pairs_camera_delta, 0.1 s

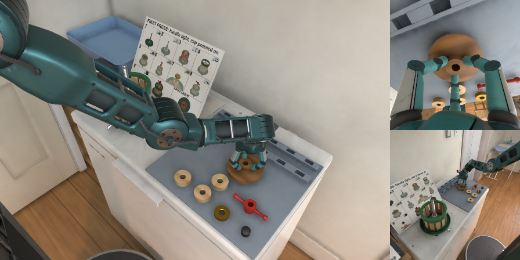R 165 107 948, -1 70 71, 0 71 -70, 34, tips 0 -25 151, 23 13 151, -22 13 151. Base. Camera 789, 1 -71 -71

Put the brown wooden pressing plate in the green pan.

position x=-1 y=-18 z=-14 rotation rx=+0.0 ry=-0.4 rz=-0.4 grip=-15 thumb thumb_x=+0 thumb_y=+13 thumb_z=-6 index index_x=-18 index_y=-10 index_z=-9 middle middle_x=+18 middle_y=-10 middle_z=-10 | base forward=+0 left=+0 turn_left=+0.0
